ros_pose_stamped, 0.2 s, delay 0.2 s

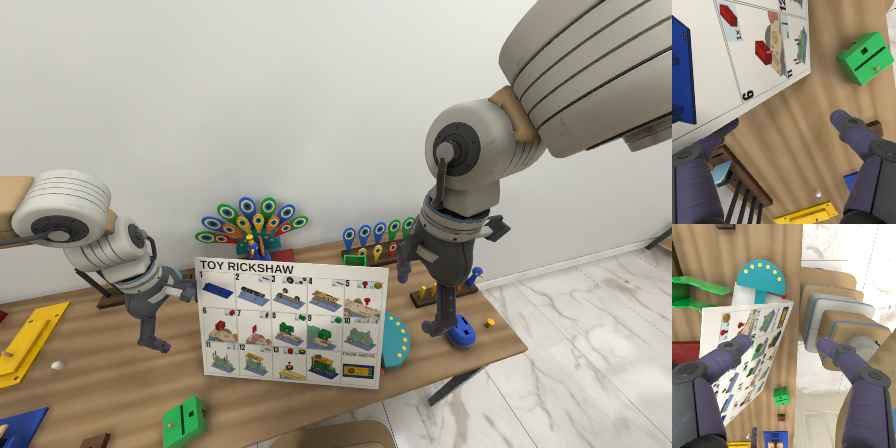R 268 -149 1095, 0 0 -100, -100 -8 0, 64, tips 0 -41 146, 0 40 147. L 369 289 930, 0 0 -100, -96 28 0, 91, tips 0 54 146, 0 -53 146. Base. Head -7 41. Camera 104 -9 1401, 75 -9 -66, -12 -99 0
right_pose: {position: {x: 0.2683, y: -0.1493, z: 1.0955}, orientation: {x: -0.736, y: 0.677, z: 0.002, w: 0.000}}
right_gripper: {position: 0.0643}
right_thumb: {thumb_x: 0.0000, thumb_y: -0.0406, thumb_z: 0.1460}
right_index: {index_x: 0.0000, index_y: 0.0403, index_z: 0.1466}
left_pose: {position: {x: 0.3686, y: 0.2886, z: 0.9297}, orientation: {x: 0.602, y: -0.799, z: 0.001, w: 0.003}}
left_gripper: {position: 0.0906}
left_thumb: {thumb_x: 0.0000, thumb_y: 0.0538, thumb_z: 0.1458}
left_index: {index_x: 0.0000, index_y: -0.0534, index_z: 0.1464}
base: {forward: 0.0000, left: 0.0000, turn_left: 0.000}
head: {pan: -0.124, tilt: 0.714}

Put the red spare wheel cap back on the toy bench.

right_pose: {position: {x: 0.2686, y: -0.1492, z: 1.0955}, orientation: {x: -0.736, y: 0.677, z: 0.002, w: 0.000}}
right_gripper: {position: 0.0646}
right_thumb: {thumb_x: 0.0000, thumb_y: -0.0412, thumb_z: 0.1461}
right_index: {index_x: 0.0000, index_y: 0.0404, index_z: 0.1467}
left_pose: {position: {x: 0.3688, y: 0.2884, z: 0.9297}, orientation: {x: 0.600, y: -0.800, z: 0.000, w: 0.002}}
left_gripper: {position: 0.0908}
left_thumb: {thumb_x: 0.0000, thumb_y: 0.0539, thumb_z: 0.1457}
left_index: {index_x: 0.0000, index_y: -0.0530, index_z: 0.1460}
base: {forward: -0.0041, left: -0.0144, turn_left: -0.025}
